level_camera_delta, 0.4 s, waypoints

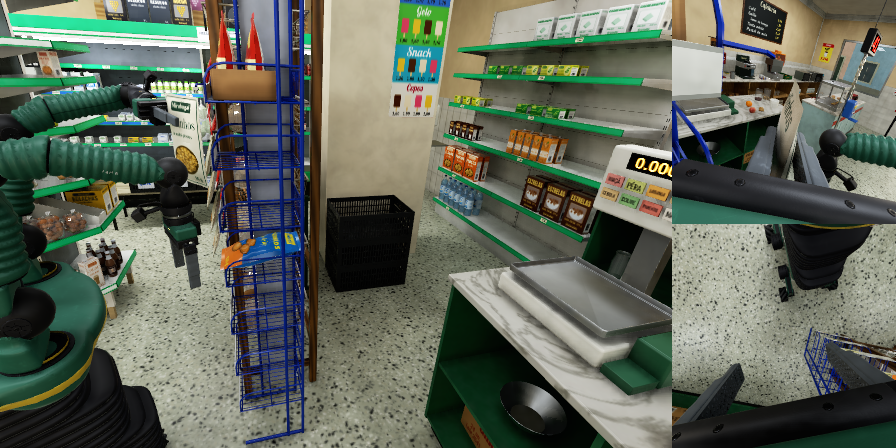R -366 484 744, 0 100 0, -64 0 77, 110. L -420 137 960, 80 18 -57, -58 0 -81, 23. Base. Camera 715, 2 41 91, 100 -4 0

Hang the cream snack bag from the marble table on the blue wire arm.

R500500500500500500500 L533502512500499499477 B500500500
